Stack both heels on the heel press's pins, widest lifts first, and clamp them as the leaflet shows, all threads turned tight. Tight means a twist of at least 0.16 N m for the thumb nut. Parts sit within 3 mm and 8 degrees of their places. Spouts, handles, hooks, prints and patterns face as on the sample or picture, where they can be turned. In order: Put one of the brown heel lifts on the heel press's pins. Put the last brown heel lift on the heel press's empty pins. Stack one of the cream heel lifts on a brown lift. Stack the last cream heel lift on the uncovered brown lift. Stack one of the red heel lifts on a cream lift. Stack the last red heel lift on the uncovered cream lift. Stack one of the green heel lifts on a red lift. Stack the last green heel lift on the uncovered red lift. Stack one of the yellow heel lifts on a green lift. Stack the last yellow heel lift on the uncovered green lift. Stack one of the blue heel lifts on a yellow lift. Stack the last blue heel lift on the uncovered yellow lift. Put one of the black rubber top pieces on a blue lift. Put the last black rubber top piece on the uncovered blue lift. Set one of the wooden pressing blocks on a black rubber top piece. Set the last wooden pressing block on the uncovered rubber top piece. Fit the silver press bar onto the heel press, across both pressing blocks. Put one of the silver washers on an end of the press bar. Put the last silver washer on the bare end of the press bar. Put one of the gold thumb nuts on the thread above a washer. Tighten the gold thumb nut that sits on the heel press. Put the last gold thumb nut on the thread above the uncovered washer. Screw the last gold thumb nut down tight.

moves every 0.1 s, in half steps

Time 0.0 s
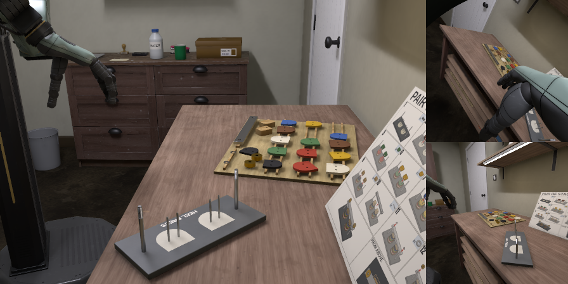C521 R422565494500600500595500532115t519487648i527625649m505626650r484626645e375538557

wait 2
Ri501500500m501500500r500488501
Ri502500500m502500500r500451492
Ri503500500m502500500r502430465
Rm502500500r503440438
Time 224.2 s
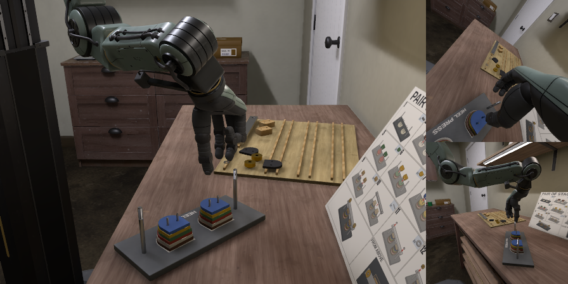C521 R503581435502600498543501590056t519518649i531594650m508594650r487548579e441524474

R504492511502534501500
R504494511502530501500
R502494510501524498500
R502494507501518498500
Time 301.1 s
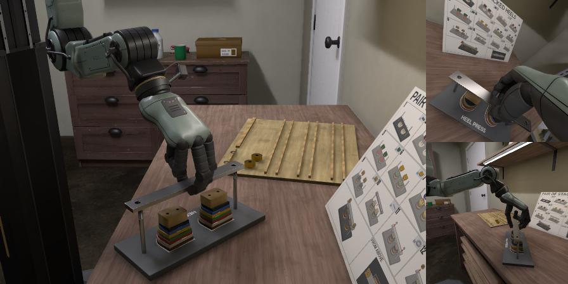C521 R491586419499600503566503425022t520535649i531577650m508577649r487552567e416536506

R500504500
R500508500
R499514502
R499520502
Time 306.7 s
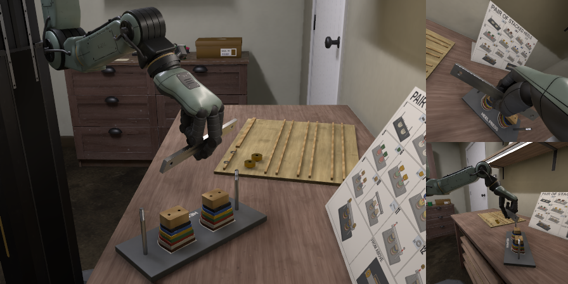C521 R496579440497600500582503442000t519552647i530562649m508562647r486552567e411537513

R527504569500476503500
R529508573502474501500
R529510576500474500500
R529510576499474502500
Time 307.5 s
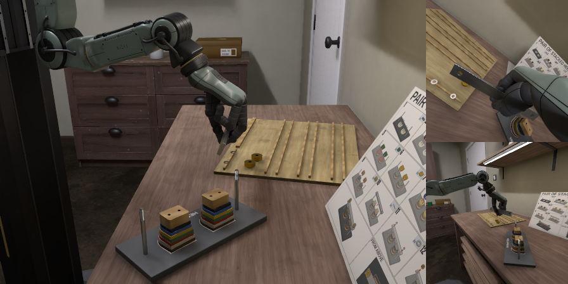C521 R509584474492600497598507479000t519552647i530562649m508562647r486552567e407537516

R531512577500472503500i498491497
R531512577502472501500
R531512577503472503500t501516493i498490496
R531512577503474503500t501517493m499492497
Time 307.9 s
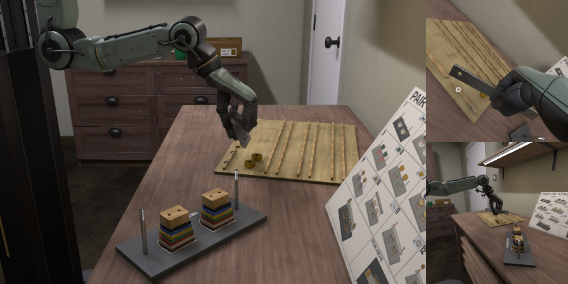C521 R515588491490599495600510501000t519552647i531562649m508562648r486552567e409537514

R532510576502474501500
R532512576503472503500
R531512577502472504500m499492496
R531512574502474504500
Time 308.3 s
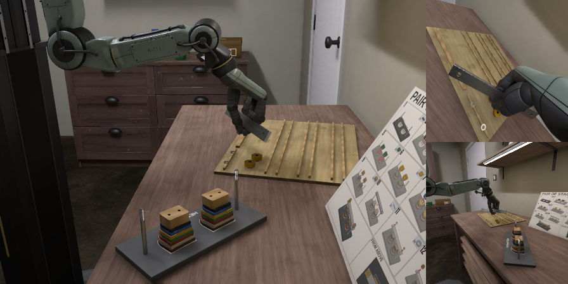C521 R522591508488599493597513522000t519552647i531562649m507562648r486552567e414537513

R531512574503476503500
R530514572503476503500
R530516569503476503500
R527518566503476503500t502517493
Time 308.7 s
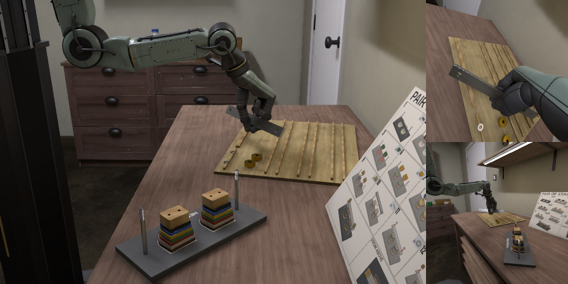C521 R528595524487599491590516540000t519552647i531562649m507561648r486552567e423536513

R524518561503478503500
R522518554503482503500
R518518543502486501500i497490496
R514518533502488501500
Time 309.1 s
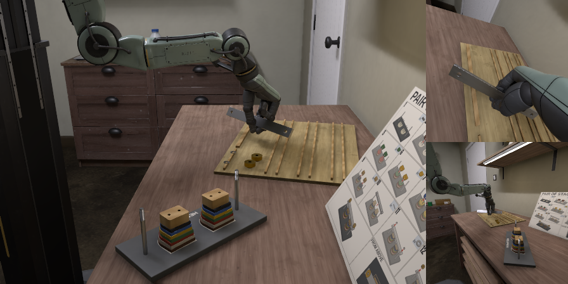C521 R532600534486598490584518551000t519552647i531562649m507561648r486552567e432534515

R509514524503492500500
R504510511501496498500
R503506505501498498500
R502506504
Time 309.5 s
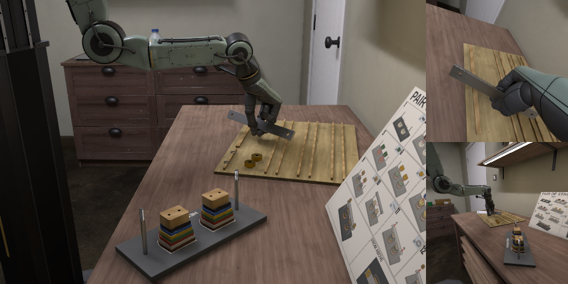C521 R534603538486598490582517555000t519552647i530562649m507561648r487552567e434534516

hold
R499500502500498500500
R500500500
hold
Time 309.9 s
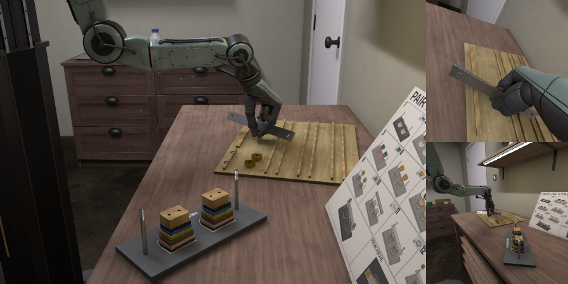C521 R534604538486598490581518555000t519552647i530562649m507561648r487552567e435534516

R500498500
hold
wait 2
R499502502
R499508502
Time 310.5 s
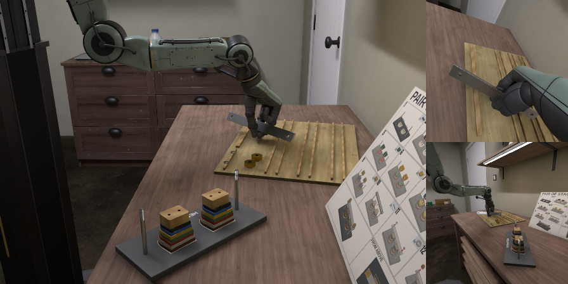C521 R534605539486598490581518555000t519552647i530562649m507561648r487552567e435534516

R500510500
R501508498
R500506500i498489496
R500504500
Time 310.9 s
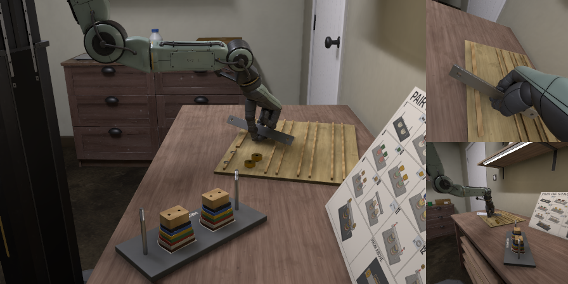C521 R534608539486598490581518555000t519552647i531562649m507561648r487552567e435534516

R500500500
hold
hold
R500500500t501509497i498495498m500496498
R500498500t500501500i499500500m500499500
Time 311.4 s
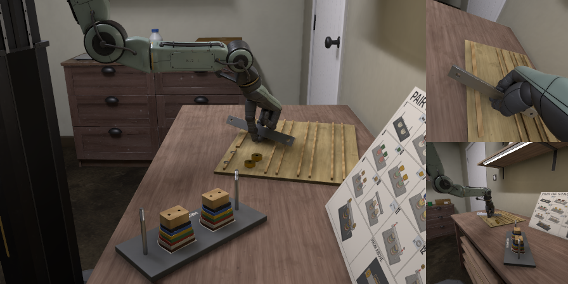C521 R534608539486598490581517555000t519551647i531561649m507561648r486552567e436534516

Rt500499500i500501500m500501500
R500496500
Rt500500499i500501499m500501499
R499494502t500500499m500501499
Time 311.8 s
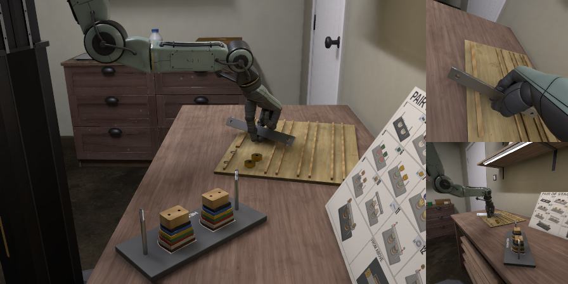C521 R534608538486598490581518555000t519549648i531563650m507564649r487552567e436534516

Rt500496500i500505500m500504500r500500501
Rt501489500i501512500m500510500r500500504
Rt501484501i500514500m500514500r500496508
Rt501485500i500513499m501513499r500497508
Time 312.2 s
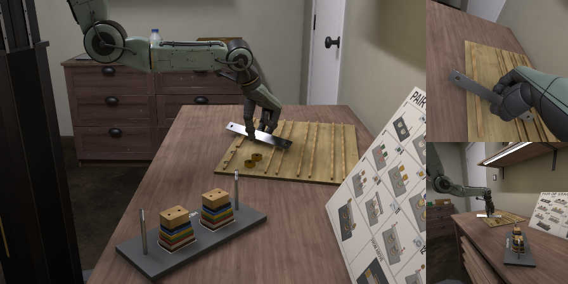C521 R534607539486598490581517555017t519539648i532575649m507575649r487551572e435534516

R498498499t500493501i498509500m501509500r500498507
Rt500501501r500500504
Ri498501500m501500500r500500503
Rt500503500i499498500m500498500
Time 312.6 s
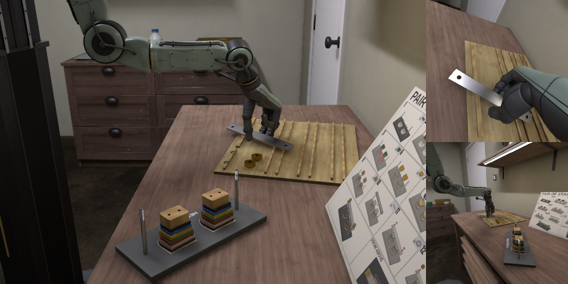C521 R534607539486598490581517555032t519533649i530584649m508585650r487549579e435534516

Ri500497501m500496500
Ri500496501m500495500
Ri500495500m500495499
Ri500495499m500495499
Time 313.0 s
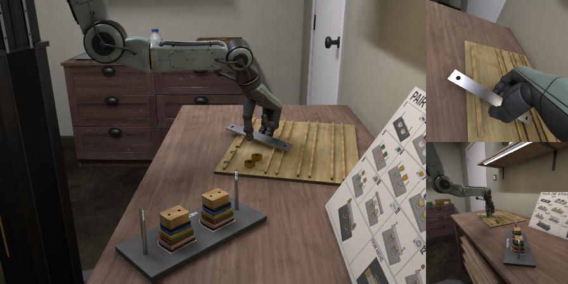C521 R534607539486598490581517555027t520534649i530581650m509581650r487549579e435534516

Ri501496499m500495499
Ri501496500
Rm499497500
hold
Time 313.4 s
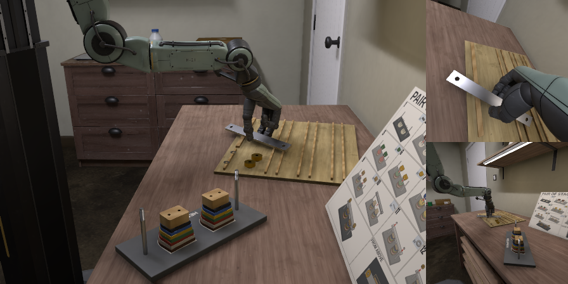C521 R534607539486598490581517555024t520534649i531577650m509577650r487549579e435534516

hold
hold
R500498500501500498500t500498500i500502500m500501499
R500500500503498497500t500495500i500507500m500506499
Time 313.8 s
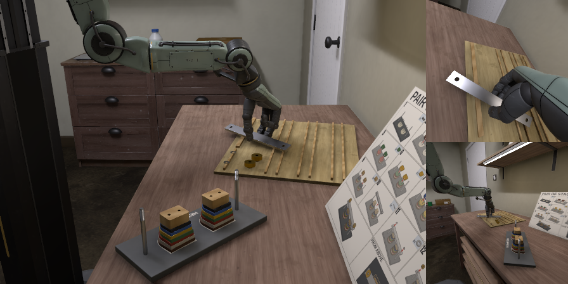C521 R534607539486599491581517556025t519533649i531578650m508578650r487549579e435534516

R500500500507496492500t500492500i500512499m500511499
R499502502508494488500t500492500i500511499m500511499
R499502502509494487500i500505500m500506500
R500504503510494485500m500501501
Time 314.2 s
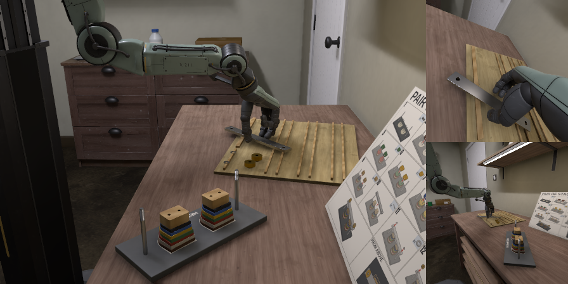C521 R534607539496600497580506560045t519525649i531589650m508589649r487549579e432535515

R500504503508496488500
R500502500505498494500
R500500500503498497500
hold
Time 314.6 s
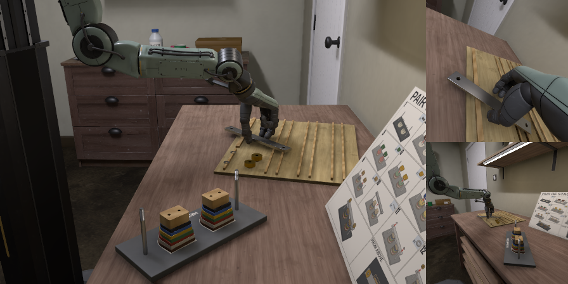C521 R534608540500600500579500562044t519524649i531588650m508588650r487549579e429535514

hold
hold
R497500497t500502500i500498500m500498500
R497500495t500501500i500499500m500499500
R497500495t501507499i500497500m500497499r500500499
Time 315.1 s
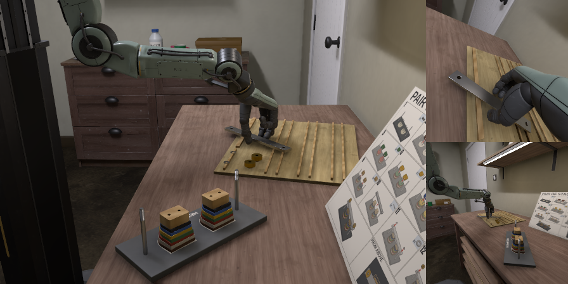C521 R534608539500600500579500562042t519526649i531587650m508587650r487549579e429535514

R495500496t500501500i500499500m500498500r500500501
R497500497t500502500i500499500r500500501
Rt500509498i499495499m500495499r500500498
Rt499500500i500499500m500499500r500499500
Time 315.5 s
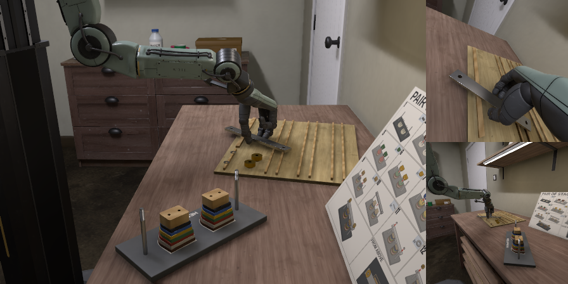C521 R533608538500600500579500562031t520532648i530583649m508583649r487549579e428535514

Rt500503500i500498500m500498500r500500499
Rt500497501r500500501
Rt500502500i500496500m500496500
Rt500503500i500496500m500495500
Ri500496500
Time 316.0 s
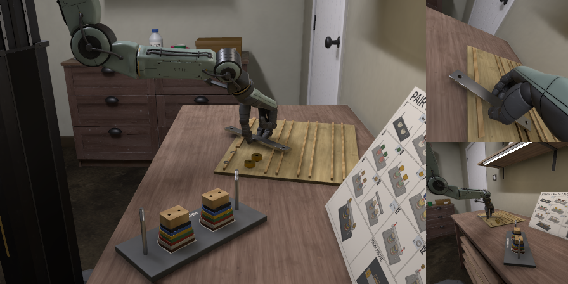C521 R533608538500600500579500562030t519532648i531581650m508581650r487548579e428535514

Rt500503500i500496500m500495500
Rt500498500i500496500m500501500
Rt500503499i500499499m500498499
Rt501513497i499495498m500494497r500500498
Rt502522494i499490497m500489496r500500496
Rt502523493i498488497m500488496
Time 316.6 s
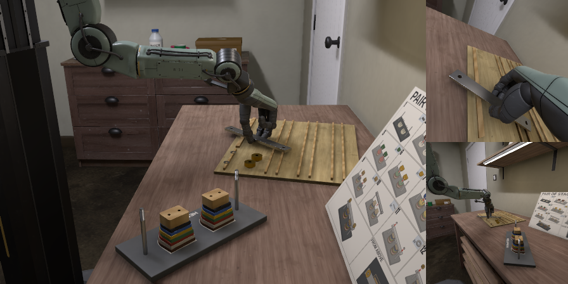C521 R534608538500600500579500562023t520536648i531578649m508578649r487549577e428535514

Rr500500496
Rt502522493i498488497m499488496r500500497
Rr500500497
Rr500501497
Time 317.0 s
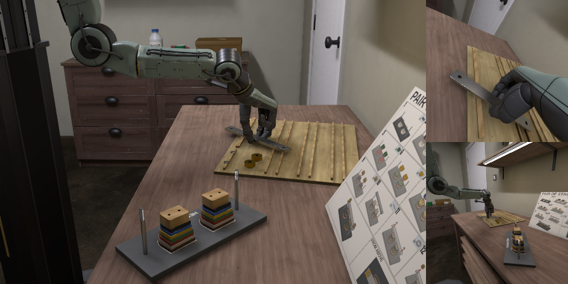C521 R534608539500600500579500562022t519536648i530577650m508577650r487549573e428535514

hold
R498498499r500501497
R498486499
R498472499r500501497
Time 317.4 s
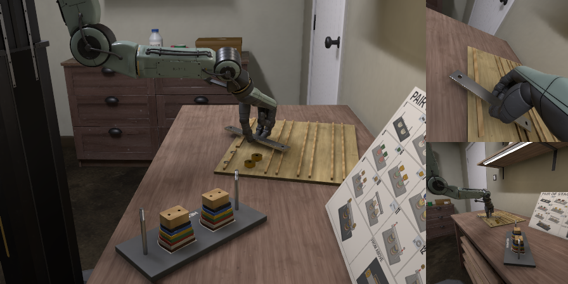C521 R533606538500600500579500562022t519535648i530577650m508577650r487550569e428535514

R498462490500504500500
R493456478500508500500
R486456456500516500500r500501499
R477462435500524500500
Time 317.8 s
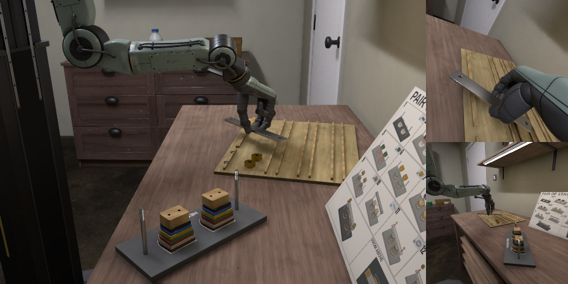C521 R531598531500600500584500554022t520535648i530577650m508577650r486551568e423536514

R470466418500530500500
R465470406500534500500
R465474400500536500500
R463478399499536502500
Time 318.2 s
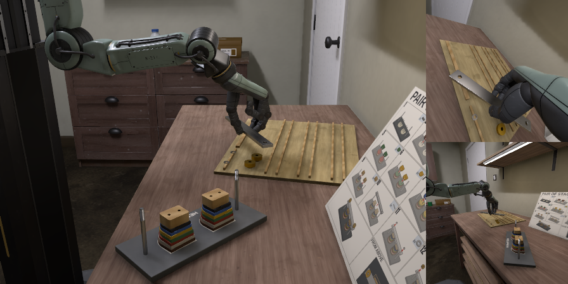C521 R524592510501600501595499530022t519535648i530577650m508577650r486551567e413537513

R463480399499536502500
R465482397499536502500
R465482397499536502500
R465482397497538500500
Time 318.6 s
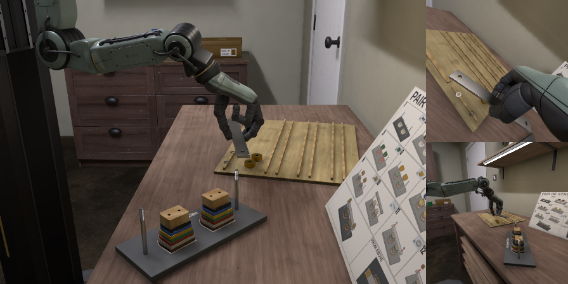C521 R516588487501600501600499503022t519535648i530577650m508577650r486551567e407537515

R465482397497538500500
R463482399499536502500
R465482397497536503500
R465482397497538503500
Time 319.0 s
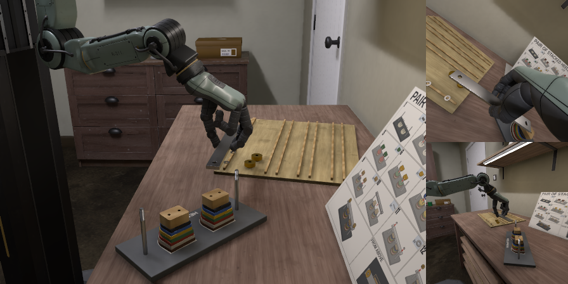C521 R508585465500600501597500474022t519535648i530577650m508577650r486551567e407537516

R465480397497538500500
R465482397497536500500
R465484397499536502500
R466484396499538502500
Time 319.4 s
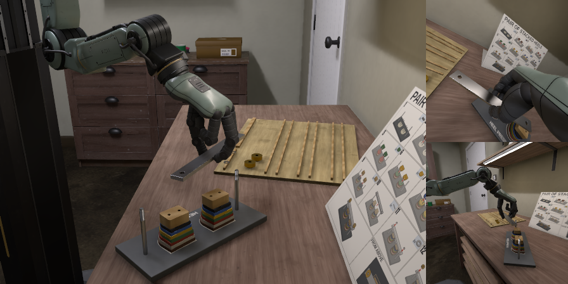C521 R500581442500600501586500448022t519535648i530577650m508577650r486551567e410537513

R466488399497538500500
R468494403497534500500
R472504417499530502500
R479508436499524502500
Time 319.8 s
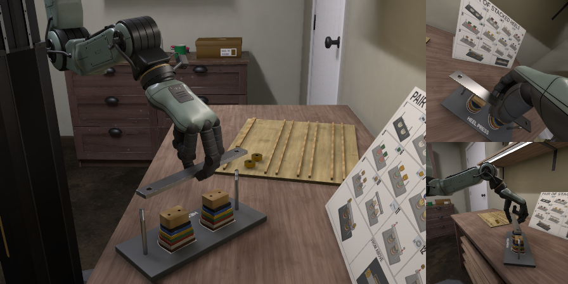C521 R493581422501600501570501429022t520535648i530577650m508577650r486551567e415536507

R489512461497514500500
R495514482497506500500
R498510493499502502500
R500502497
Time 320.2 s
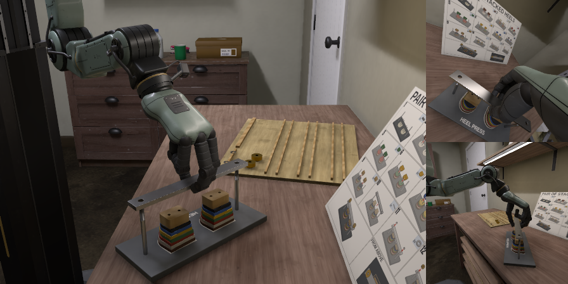C521 R492584418500600501567500425022t519535648i530577650m508577650r486551567e416536505

hold
R500498500
hold
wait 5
R497498500501500498500t501523493i499489497
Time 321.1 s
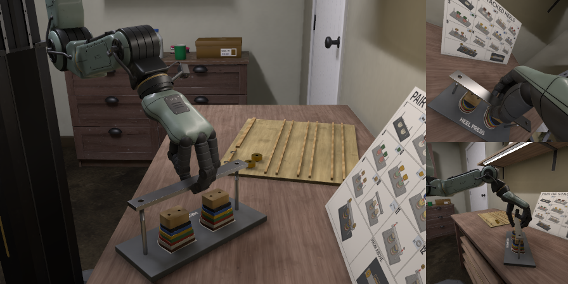C521 R492585418500600500567500425022t519535648i530577650m508577650r486551567e417536505

R497498500501498498500
R497500500501498498500
hold
R500500500
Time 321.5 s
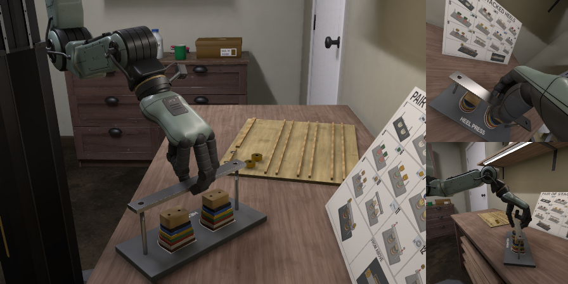C521 R492585418501600501567500426022t519536648i530577650m508577650r486551567e416536505

R500502500
R500502500
R500500500
R500500500
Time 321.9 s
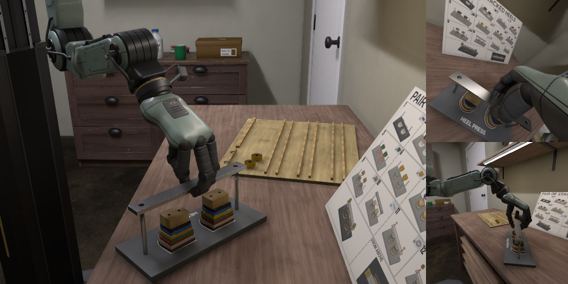C521 R492586418501600501567500426022t519536648i530577650m508577650r486551567e416536505

R500502500
R500504500
R500502500
R499502502
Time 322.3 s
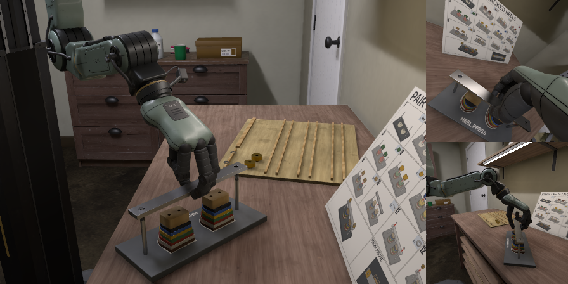C521 R492587418501600501567500426022t519536648i530577650m508577650r486551567e416536505

hold
hold
hold
hold
R499502502
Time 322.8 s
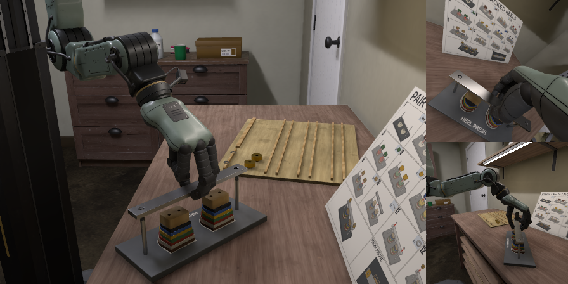C521 R492588418501600501567500426022t519536648i530577650m508577650r486551567e416536505

R499506502
R499508502
R500510500
R498510499
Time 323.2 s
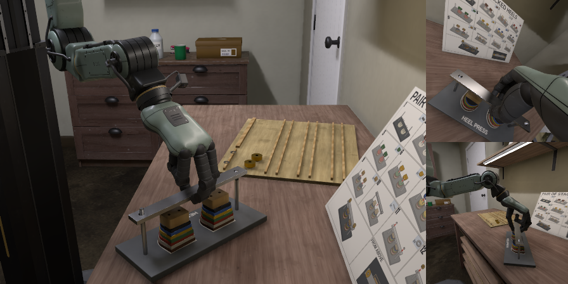C521 R492590418501600501567500426022t519536648i530577650m508577650r486551567e416536506

R498506499
R500502500
R502500501
hold
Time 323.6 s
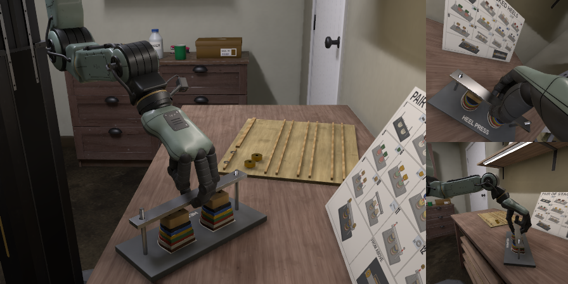C521 R492592418501600501567500426022t519536648i530577650m508577650r486551567e416536505

R500500503
R497500503
R496500502
R497500500
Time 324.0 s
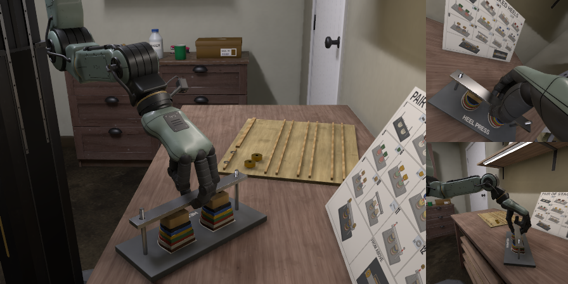C521 R492592418501600501567500426022t519536648i530577650m508577650r486551567e416536506

R500502500
R500504500
R500502500
R499502502
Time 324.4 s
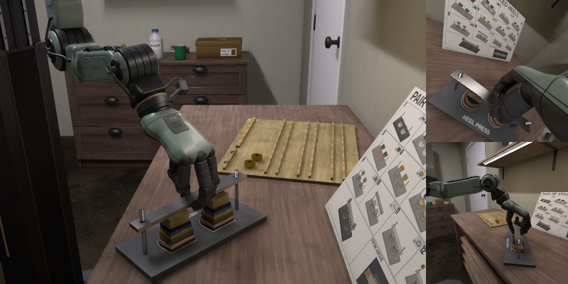C521 R492593418501600501567500426022t519536648i530577650m508577650r486551567e416536506

hold
hold
R499492502
R499484502
